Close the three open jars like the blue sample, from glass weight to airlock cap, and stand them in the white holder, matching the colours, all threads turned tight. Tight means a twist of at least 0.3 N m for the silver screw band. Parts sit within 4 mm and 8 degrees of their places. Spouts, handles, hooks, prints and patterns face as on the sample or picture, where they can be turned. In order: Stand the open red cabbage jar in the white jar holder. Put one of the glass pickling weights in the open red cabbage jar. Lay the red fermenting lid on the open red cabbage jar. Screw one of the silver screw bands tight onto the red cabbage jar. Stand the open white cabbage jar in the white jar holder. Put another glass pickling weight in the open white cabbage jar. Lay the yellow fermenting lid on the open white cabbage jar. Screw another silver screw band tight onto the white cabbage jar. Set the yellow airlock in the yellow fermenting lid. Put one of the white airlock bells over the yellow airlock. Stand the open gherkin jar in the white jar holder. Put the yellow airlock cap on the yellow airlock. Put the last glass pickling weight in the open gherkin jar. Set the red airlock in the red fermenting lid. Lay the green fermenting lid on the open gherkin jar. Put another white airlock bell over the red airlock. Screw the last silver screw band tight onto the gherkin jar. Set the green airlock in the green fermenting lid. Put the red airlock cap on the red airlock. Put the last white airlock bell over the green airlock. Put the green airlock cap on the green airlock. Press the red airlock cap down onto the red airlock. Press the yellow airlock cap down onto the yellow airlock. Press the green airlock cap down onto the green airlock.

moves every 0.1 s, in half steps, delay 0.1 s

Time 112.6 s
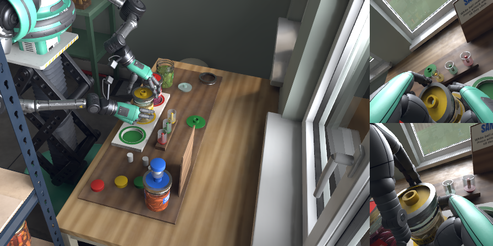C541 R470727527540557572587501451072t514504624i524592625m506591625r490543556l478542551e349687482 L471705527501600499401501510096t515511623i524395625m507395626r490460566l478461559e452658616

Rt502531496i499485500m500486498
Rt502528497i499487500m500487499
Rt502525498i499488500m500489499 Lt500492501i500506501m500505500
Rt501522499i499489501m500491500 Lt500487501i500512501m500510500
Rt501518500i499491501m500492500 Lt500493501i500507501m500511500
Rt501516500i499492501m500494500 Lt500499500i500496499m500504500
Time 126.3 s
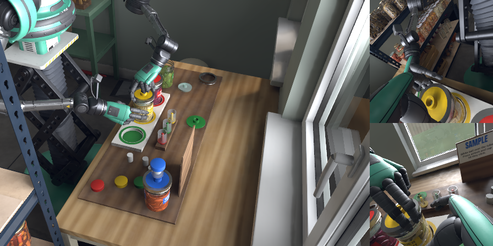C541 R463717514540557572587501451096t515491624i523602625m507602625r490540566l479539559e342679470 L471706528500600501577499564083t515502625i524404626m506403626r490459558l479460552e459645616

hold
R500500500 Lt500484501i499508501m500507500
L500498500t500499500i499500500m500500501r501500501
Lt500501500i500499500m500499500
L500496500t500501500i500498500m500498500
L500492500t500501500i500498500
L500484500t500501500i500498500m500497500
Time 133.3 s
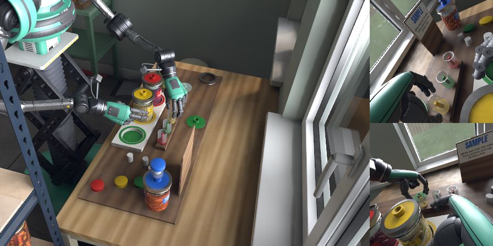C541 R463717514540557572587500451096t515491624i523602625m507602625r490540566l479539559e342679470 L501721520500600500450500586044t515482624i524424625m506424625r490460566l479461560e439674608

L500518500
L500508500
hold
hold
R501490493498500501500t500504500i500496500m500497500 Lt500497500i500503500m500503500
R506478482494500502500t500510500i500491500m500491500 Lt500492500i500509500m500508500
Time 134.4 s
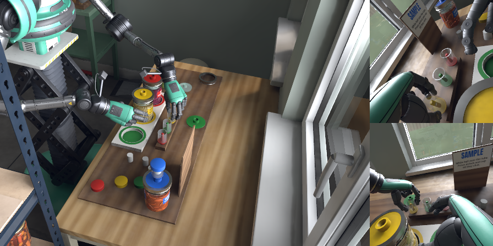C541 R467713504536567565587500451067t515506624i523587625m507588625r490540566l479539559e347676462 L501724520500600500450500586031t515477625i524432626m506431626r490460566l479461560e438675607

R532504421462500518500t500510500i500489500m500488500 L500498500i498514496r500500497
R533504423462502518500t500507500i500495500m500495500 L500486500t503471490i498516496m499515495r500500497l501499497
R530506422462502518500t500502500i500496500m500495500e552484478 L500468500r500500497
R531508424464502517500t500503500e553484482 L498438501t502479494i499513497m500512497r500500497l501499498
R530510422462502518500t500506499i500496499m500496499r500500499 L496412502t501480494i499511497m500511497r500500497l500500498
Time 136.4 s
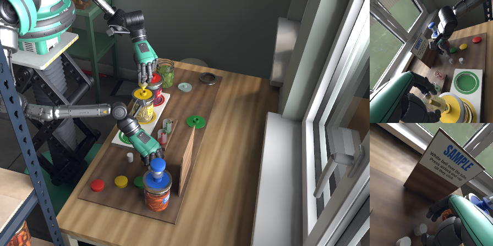C541 R485725452503600497587496451031t515523624i523569625m507570626r490540567l479539560e377670456 L471687528500600500450500586028t515474624i525432625m506431625r490457556l478459551e437675622

R500512500 L501514502
R500524500 L501522502
R500530500 L500524500
R500528500 L500524500
R500518500 L500518500
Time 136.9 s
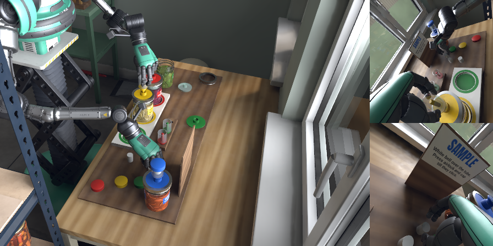C541 R485729452503600497587496451031t515523624i523569625m507570626r490540567l479539560e378671457 L471690528500600500450500587028t515474624i525432625m506431625r490457556l478459551e436676623

R500508500 L501510502
L500504500
hold
hold
Rt500505500i500494500m500494500 Lt501485496i498508498m500507498
Rt500511500i500489500m500488500 L500502500t500499500i500500501m500501500
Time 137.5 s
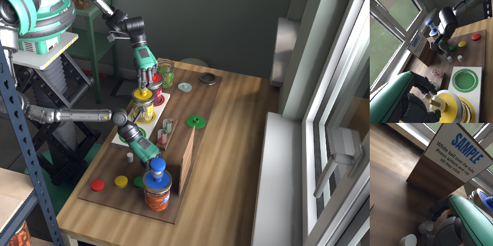C541 R485731452503600497587496451031t515523624i523569625m507570626r490540567l479539560e378672458 L471693528500600500450500587028t515475624i525432625m506431625r490457556l478459551e435676623

R500500500t500511500i500492500m500492500 Lt500501500i500499500m500499500
Rt500504499i500498499m500497499r500500499 L501500502t500501500i500499500m500498500
Rt501508497i500497498m499497497r500500497l500501498 L501492502t500501500i500498500m500498500
Rt501513495i499494497m499493496l501500497 L500478500t500502500i500497500m500497500
Rt501513496i499494498m499494497r500500497l501500497 L500456500t500509500i500491500m500492500r500502504l500500502
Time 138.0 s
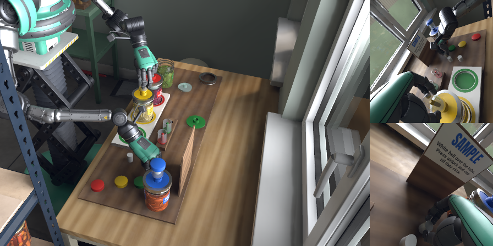C541 R485731452503600497587496451017t515530624i524562625m507562626r490540566l479539559e378672458 L471692528500600500450500587033t515477624i525430626m506429625r490457556l478459551e435676623

R500498500r500500497l501500497 L501442506500498500500t500513500i500487500m500487500r500501504l500501503
R500488500t501511497i499494499r500500497 L507448527500494500500t500516500i499484500m500484500r500502507l501502506
R500472504r500500497l500500498 L515464555500492500500t500516500i499484500m500483500r500500504
R497448514500498500500r500500497l500500498 L524486581500486500500t500517500i499484499m500483500r500500503l500500503
R496428526500496500500 L528500597500480500500t500515500i500489500m500486500r500500502l500500502
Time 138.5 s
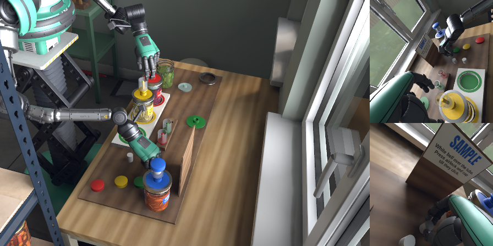C541 R485729452503600497587496451014t515532624i524561625m506561624r490540561l479539555e378671457 L473681533500600500447500585070t515495624i524411626m506410625r490459562l479461557e438674625

R492416543498494501500r500501497l500501498 L529510605500476500500i500492500m500492500r500500502
R488414559500492500500 L529514605500476500500i500496500
R486418573500492500500 L529518605501476502500r500501501l500500501
R484424581500490500500e511492495 L530518602503476501500r500501501
R485430587501490502500i499493498m501495499r499501499l500501499 L530522602502474499500
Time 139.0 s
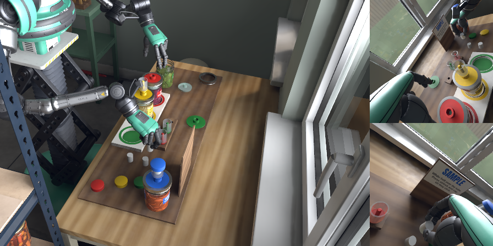C541 R482709464504600497589495456014t515532624i524561625m506561624r490541557l479540552e377669454 L480683559500600499431501573096t515510624i524398625m506396626r490459565l478461559e430673645

R484434590501490502500 L530526602502474499500r500500501
R483436592501490502500 L530532600500476500500
R481440593500490500500r500502499 L528538597500476500500
R483440594500490500500 L522548582500480500500
R482444595500490500500 L518552564502484499500
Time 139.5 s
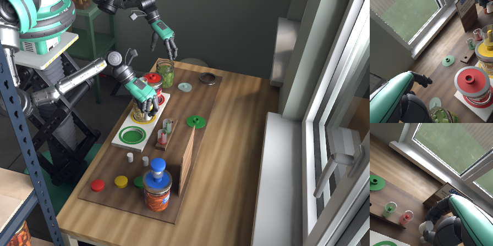C541 R478693487504600497593495464014t515532624i524561625m507562625r490542556l478541551e383669457 L488691584500600499417500556096t515510624i524397625m506396626r490460566l478461559e417668661

R483444594501490502500 L512546538
R482448595501490502500 L505532517500496500500
R482452597501492502500 L502516506500498500500
R481460599500492500500 L500506500
R484476590500494500500e547500543
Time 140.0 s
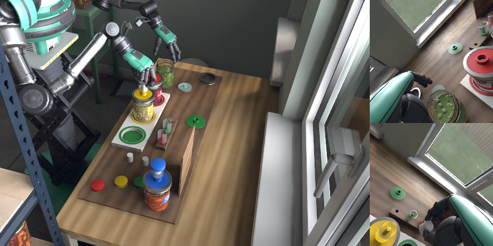C541 R474680509504600497596496471014t515532624i524561625m507562625r490543556l478541551e395671466 L490701594500600499413500550096t515510624i524397625m506396626r490460566l478461559e410667665

R484496574500494500500
R491512545
R494520522
R499516507
hold
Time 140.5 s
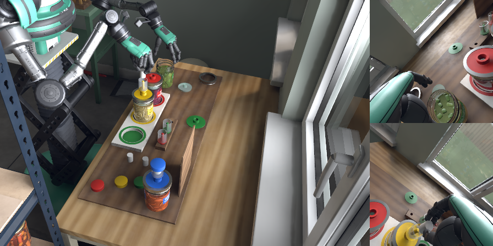C541 R471678527504600497597495475014t515532624i524561625m507562625r490543556l478541551e402672474 L490701594500600500413500549096t515510624i524397625m506396626r490460566l478461559e410667665

R500502500
hold
hold
R500506500 L501508502
R499514498 L503520501
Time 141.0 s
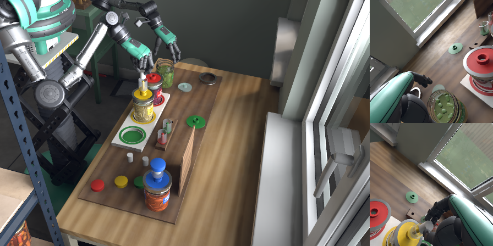C541 R471679527504600497597495475014t515532624i524561625m507562625r490543556l478541551e401673474 L490701594500600499413500549096t515510624i524397625m506396626r490460566l478461559e410667665

R499522498 L503536501
R500526500 L502544499
R502524499 L500540500
R500518500 L498530501
R500510500 L500514500
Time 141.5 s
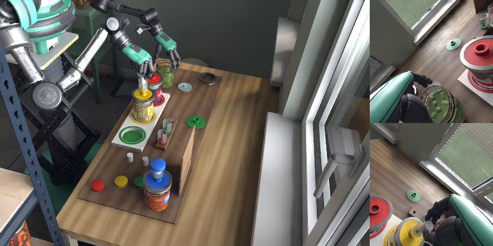C541 R471685527504600497597496475014t515532624i524561625m507562625r490543556l478541551e399674474 L491709594500600499413500549096t515510624i524397625m506396626r490460566l478461559e409669664

hold
L500500500
hold
Rt501509498i499495498m499496498 Lt500495501i500502500m500502500
R500498500t500503499i500498499m500499499 Lt500490501i500508500m500508500
R500496500t500499500i500501500m500501500 Lt500487500i500512500m500511500
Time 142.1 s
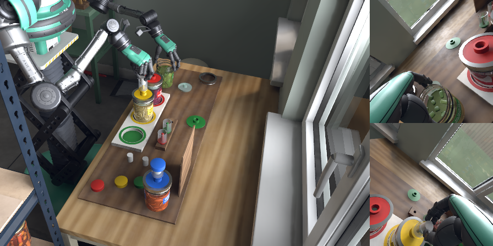C541 R471686527504600497597496475015t515531624i524561625m506561625r490543556l478541551e398675473 L491711594500600500413500549094t515507624i524399626m506398626r490460566l478461559e408669664

Rt500499500i500502500m500502500 Lt500490500i500511500m500511500
R500496500t500499500i500502500m500502500 Lt501500500i500499500m500499500
R499488498t500498500i500502500m500502500 Lt501489502i500502501m500502500r500500498l501500499
R499480492t500494500i500506500m500506500r500499501l500499501 Lt501475501i499509501m500508499r500500497l501500497
R496482471500504500500t500489500i500512500m500511500r500499502l501498503 Lt501468499i499514501m500513499r500500497
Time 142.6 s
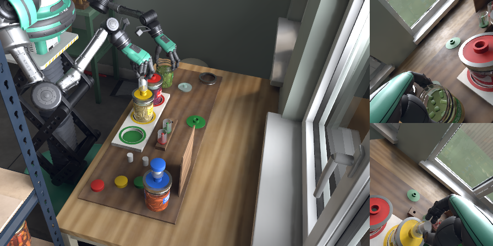C541 R471685527504600497597495475019t515529624i524564625m507564625r490543556l478541551e399674474 L490711594500600500413500549079t515500625i524407626m506406626r490460566l478461559e408669664

R494494446500510500500t500484500i500516500m500515500r500498506l501498505 Lr500500497l501500497
R491514421501520502500t500489500r500499504 Lt502469497i499517500m500514499r500500497
R488532405501528502500r500499507 L501498497r500500497l500500498
R487546397501534502500l500500502e439496454 L502486499r500500497l500500498
R487550397500536500500r500499503e440494456 L501470497l500500498
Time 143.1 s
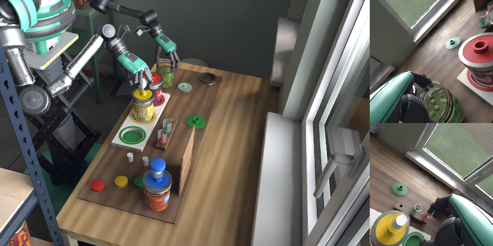C541 R469687510503600497592496460052t515514624i524581625m507580625r490541563l479539556e392674467 L490711594500600500413500549074t515497625i524408626m506408625r490460560l479460555e408669664

R487550397500538500500r500500501l500500502e443494463 L500440496r500499497l500499498
R487552397500540500500r500500501e447496473 L496412491500502500500
R487550397498540501500l500500502 L494392481500506500500
R485552398498538501500 L492388471500508500500t501469497r499499499l500499499
R487552397500538500500 L486390458500508500500
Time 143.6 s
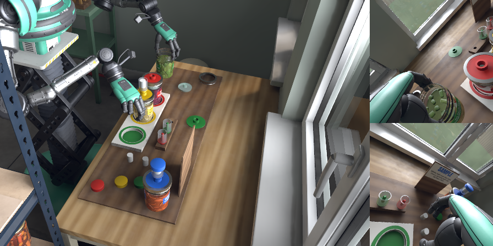C541 R465700484502600496573496432053t515513624i524581625m507581625r490540566l478539559e377673458 L490693591500600500414500552074t515497625i524408626m506408626r490459557l479459552e413666665

R487552397500538500500 L484394446500508500500
R487552399500538500500l501500500 L481402434500508500500r500499499
R486552400500538500500e481494491 L480410428500508500500
R486554401500538500500e487494495 L475418421500510500500
R487558403500536500500e493498499 L475424415500510500500
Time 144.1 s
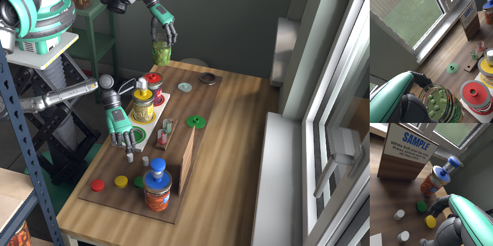C541 R462712461500600496550497413053t515513624i524581625m507581625r490540566l479539559e369671455 L486671578500600500418500557074t515497625i524408626m506408626r490458556l478459551e430665656

R487562414500530500500 L472430410500510500500
R489560429498522501500 L473436405498510501500
R494548455498514501500 L471440401498510501500e563466419
R497534477 L471444401498508501500e562446430
R499516494499502498500 L470450400499508498500e555442431
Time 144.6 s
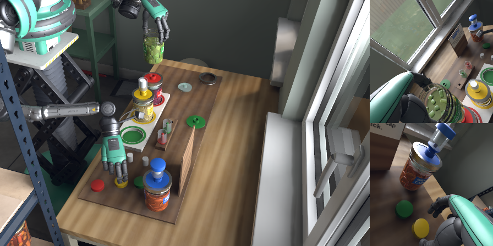C541 R459727440499600496527497404053t515513624i524581625m507581625r490540566l479539559e368672456 L479653552500600500424500564074t515497625i524408626m506408626r490458556l478459551e447660635

L468458399499510498500e547444428
L468468394498510501500e537448423
L468480394498510501500e523462421
L470500393498508501500e509480418
R498500501 L469518396497510499500e503484429
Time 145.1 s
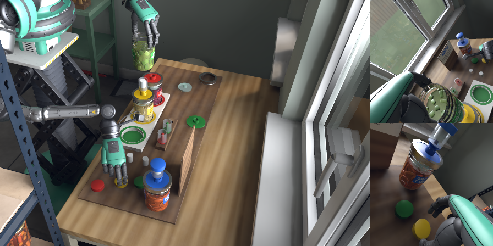C541 R460728440499600496527496404053t515513624i524581625m507581625r490540566l479539559e368672456 L471646526500600501429500571074t515497625i524408626m506408626r490458556l478459551e458646615

L470542404497510499500e507474456
L476564417497510499500e504482474
L482584436498508501500e496508480
L485594450498508501500e486530482
L488604462498508501500e482544493
